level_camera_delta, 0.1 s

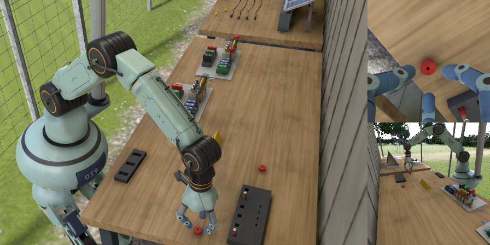R 44 886 711, 1 100 -1, 98 0 19, 40, tips 0 -28 147, 24 14 147, -24 14 146. Base. Camera 935, 0 60 80, 100 0 0

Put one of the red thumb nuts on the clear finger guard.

R500504501500500500501t500499500i500500500m500500500 B500500500
